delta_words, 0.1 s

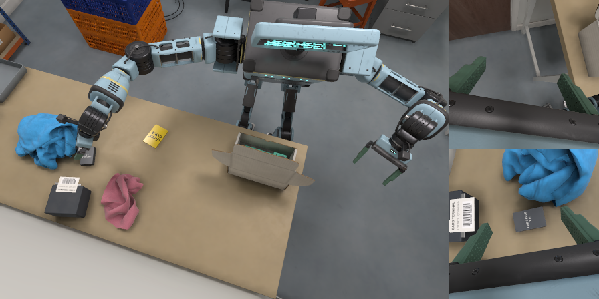R -552 948 438, -60 80 -5, -9 -1 100, 106. L 527 897 314, -38 83 -41, -74 0 67, 110. Base. Camera 1848, 1 92 40, 100 -1 0

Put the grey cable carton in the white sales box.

R right 0 L right 0 B500500500
